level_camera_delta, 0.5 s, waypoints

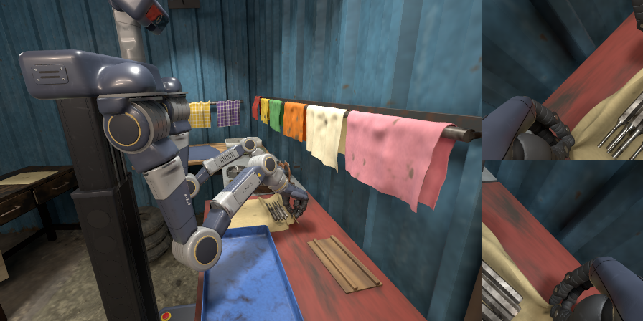R 165 425 720, 4 100 1, 95 -4 31, 0, tips 19 47 122, 26 57 125, 8 54 124, -10 43 56, -22 42 51. L 137 425 927, 4 100 -1, -99 4 10, 0, tips 18 -54 119, 23 -58 125, 5 -46 120, -11 -43 56, -22 -42 51. Base. Camera 1290, -1 29 96, 100 5 0

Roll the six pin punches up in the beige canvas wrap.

R492486497500500500500t500526486i495483493m497487493r500500500l500500500 L491487501500500500500t502482489i497518493m500504497r500500500l501501500 B500500500
